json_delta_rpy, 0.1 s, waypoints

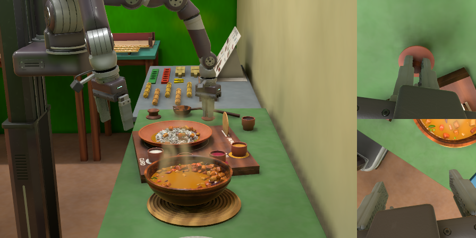R 237 -423 251, 12 12 -99, 70 -71 0, 94. L 504 268 56, 0 0 -100, 86 -51 0, 13. Base. Camera 455 -1784 685, -3 95 -30, 100 3 -2

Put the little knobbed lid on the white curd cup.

{"right": {"position": {"x": -0.5, "y": -1.0, "z": -0.5}}, "left": {"position": {"x": -1.1, "y": -0.8, "z": 39.7}, "rotation": {"roll": -0.2, "pitch": 0.5, "yaw": -5.0}, "grip": 0.00}, "base": {"forward": 0.1, "left": 0.2, "turn_left": 0.0}}
